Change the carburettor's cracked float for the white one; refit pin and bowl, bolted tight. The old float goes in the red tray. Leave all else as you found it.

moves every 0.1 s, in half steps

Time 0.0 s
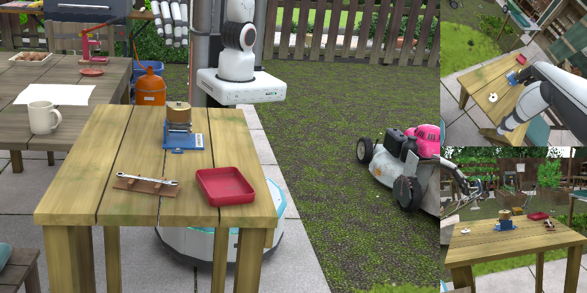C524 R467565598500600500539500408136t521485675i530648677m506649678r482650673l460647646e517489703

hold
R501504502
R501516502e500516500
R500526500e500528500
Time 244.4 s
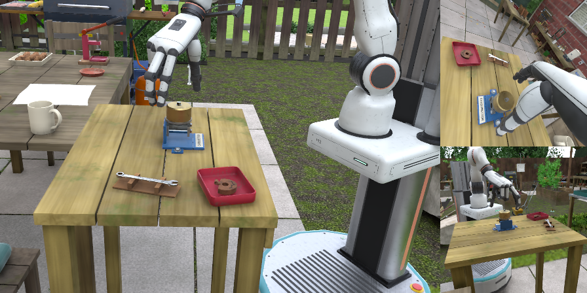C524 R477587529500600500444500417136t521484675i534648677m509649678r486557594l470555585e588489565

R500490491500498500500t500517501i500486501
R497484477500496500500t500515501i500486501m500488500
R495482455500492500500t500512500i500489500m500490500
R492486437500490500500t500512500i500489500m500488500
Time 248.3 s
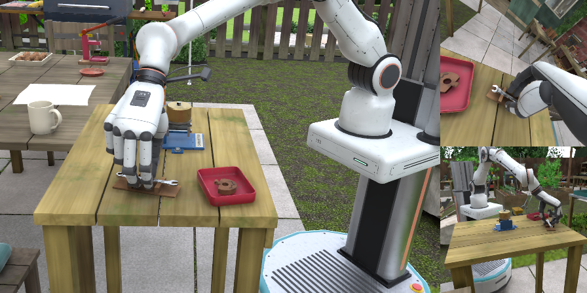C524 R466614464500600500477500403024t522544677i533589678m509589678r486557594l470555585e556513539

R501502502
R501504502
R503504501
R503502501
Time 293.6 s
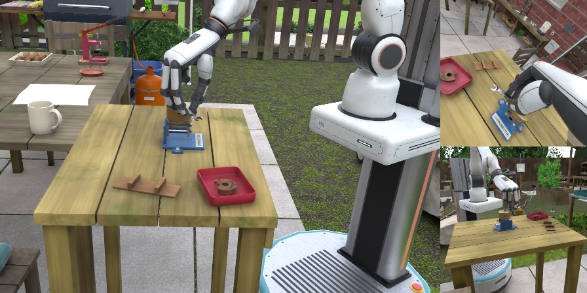C524 R484592516500600493413497451006t522552677i534580678m509579678r486561580l469560572e594474562

R500498500501502502500
hold
hold
R497498499500508500500
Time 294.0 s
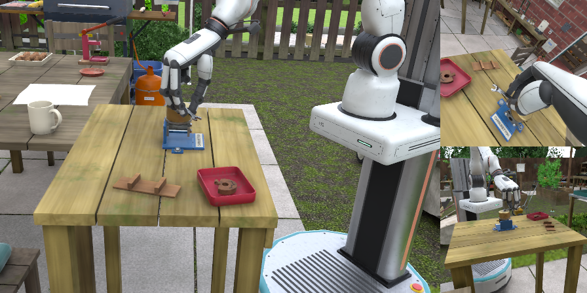C524 R483592515499600493412496453006t522551677i534580678m509579678r486561580l469560572e595474562

R492498497500516500500
R491498496500518500500
R492500497500520500500
R490500498500522500500
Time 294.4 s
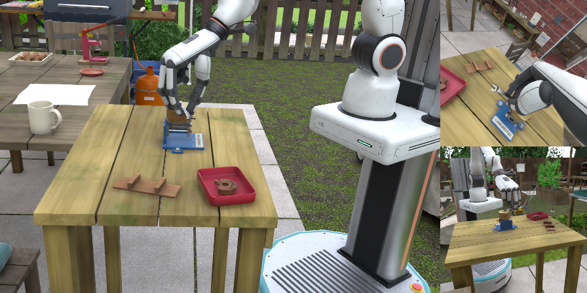C524 R482592515499600493406496466006t522551677i534580678m509579678r486561580l469560572e595474561

R489498497501522502500
R489498497501522502500
R490498498500520500500
R490498498500518500500
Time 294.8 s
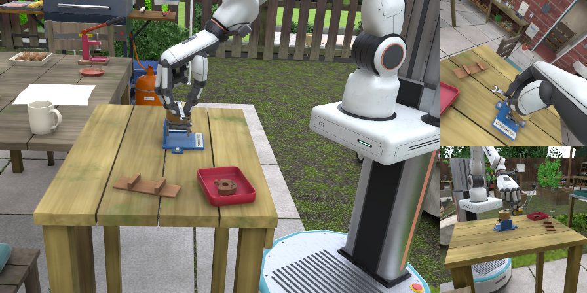C524 R480592514498600493402496479006t521551677i534579677m509579678r486561580l469560572e594474560

R491498500501510502500
Rt501510497i499497500m500497499
hold
hold
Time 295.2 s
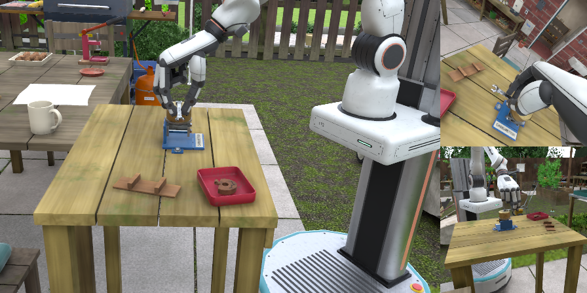C524 R479592514497600493401496485007t521551677i534580678m509579678r486561580l469560572e594474559

R495500494505512497500t501508498m500498499
R490502489511524494500t500503499i500499499m500499499
R486502487511528494500t501500500i500501500m500501500
R480502488508528498500t501499500i500503500
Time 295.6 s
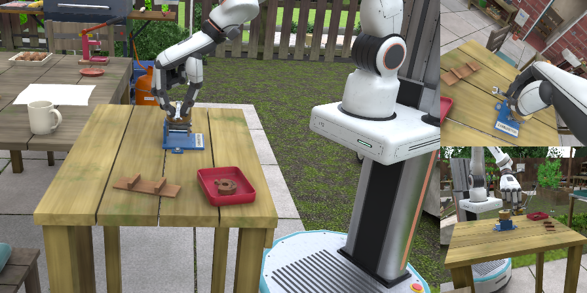C524 R477593512500600498400500499008t520549677i534579678m509579678r486561580l469560572e591475556

R475500491504528500500t501500499i500504500m500503500
R473500496502530499500t501500499i500504500m500503500
R475500500500530500500t502501499i500504500m500504500
R477500503501528502500
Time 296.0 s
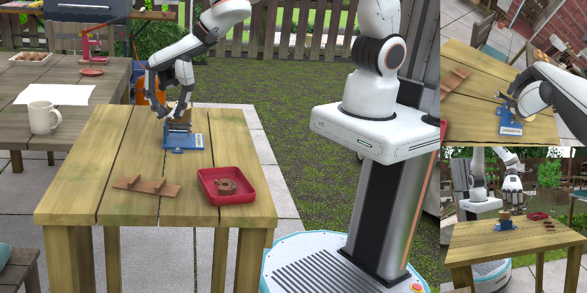C524 R472593511501600500402501521020t519542677i534584678m509582678r486561580l469560572e585478551

R479498507501528502500t503505498
R480498508501530502500t503507498
R480498510500530500500t504508498
R481498512502530499500t504510498
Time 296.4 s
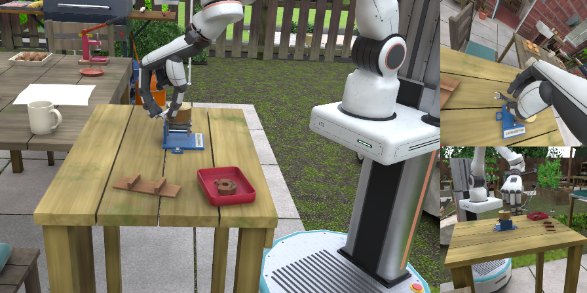C524 R468594512500600499409500542022t519541677i534585678m509584678r486561580l469560572e580481548

R481496515503530501500r501500500l499500500
R481496515501530502500t504511498
R481496516500530500500t504512498
R482498518502528499500t504513498r499500500l501500500
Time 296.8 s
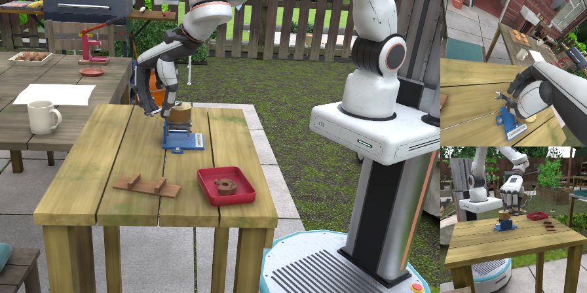C524 R465593515500600500421500561021t520542677i534585678m509584678r487561580l467560572e575484545

R483498520502528499500t504513498
R486496521500530500500
R485496523500530500500t504513497
R485496523502530499500t504513497
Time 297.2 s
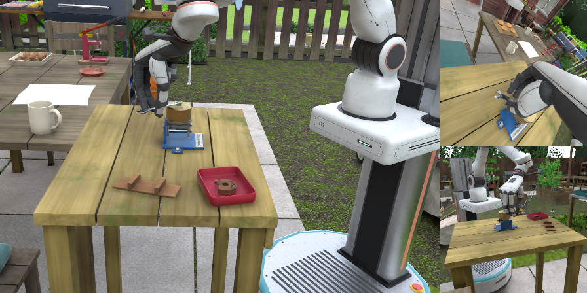C524 R462594518500600500436500577020t521543677i534585678m509584678r486561580l468560572e570487542

R486496525502530499500t504514496
R489498526500530500500
R490496528500530500500t504515496
R490496528500528500500
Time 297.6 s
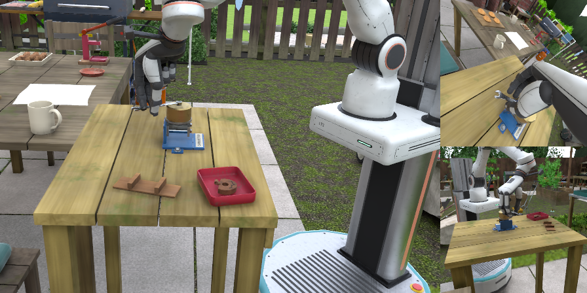C524 R460594522500600500454500589020t522543677i534585678m509584678r486561580l468560572e564492540

R491496530500530500500t503516496
R493496531502530499500
R493496531502530499500
R495496525500520500500t502517495
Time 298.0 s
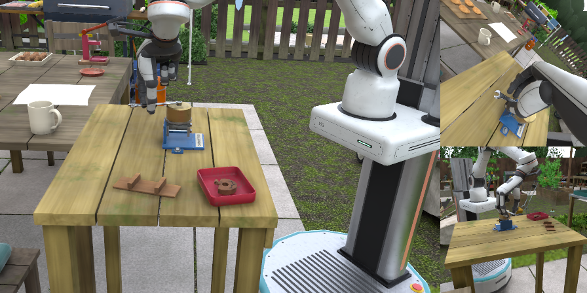C524 R459593526500600500475500597020t522543677i534585678m509584678r486561580l468560572e560496539

Rt502518495
hold
Rt502519495
R498496513502502499500
R498496517500506500500t502520495
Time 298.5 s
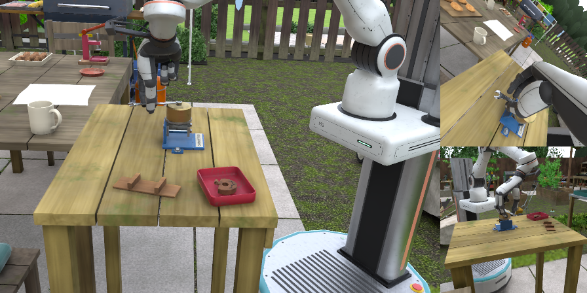C524 R459594526500600500478500598020t521543677i534585678m509584678r486561580l468560572e559497539

R496496522500512500500
R497496524500514500500t503520494
R497496524500514500500t503520494
R500496525500516500500t503521494
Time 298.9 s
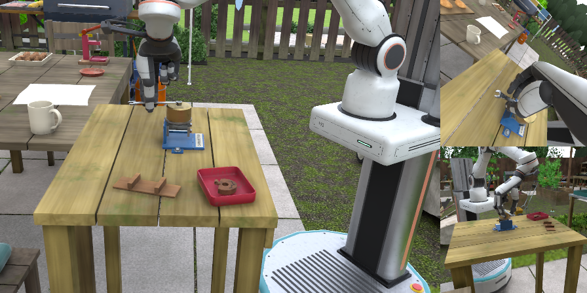C524 R458594528500600500485500599019t521544677i534585678m509584678r486561580l468560572e557498539

R500496525500516500500
R500496525500514500500t502521494
R500496527500514500500
R500496527501514497500
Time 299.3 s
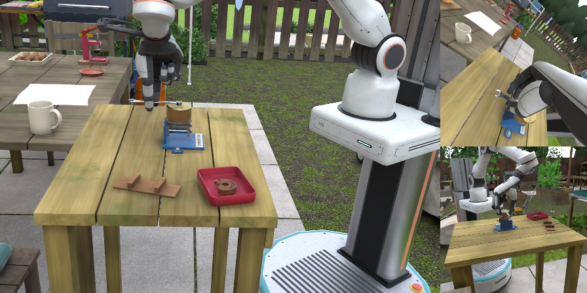C524 R459594530499600500496500600019t522544677i534585678m509584678r486561580l468560572e555500540

R501496529501514497500t502522493
R503496528500516500500
R505496527500516500500
R504496525500514500500t501523493
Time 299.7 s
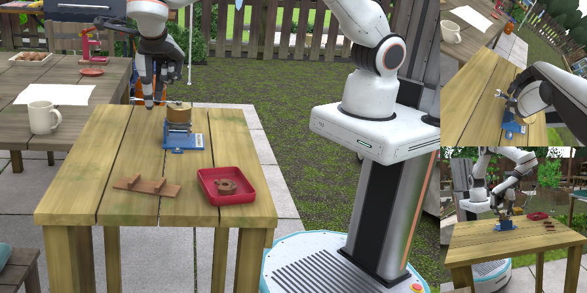C524 R459594533500600501508500600019t522544677i534585678m509584678r486561580l468560572e553502540

R504496525500512500500
R502496521500508500500
R503496519t501524492
hold
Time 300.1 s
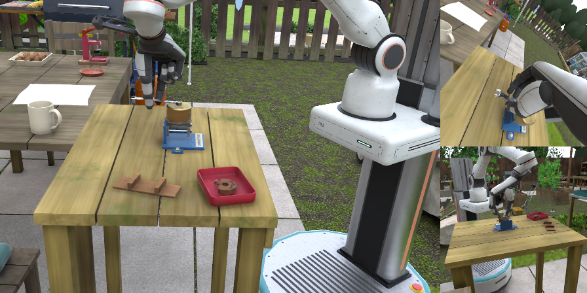C524 R459594534500600501514499599019t522544677i534585678m509584678r486561580l468560572e552503540

Rr501500500
R502496517499502498500t500524492
R503494519499508498500t500524492
R506494524500514500500t500525492r499500500
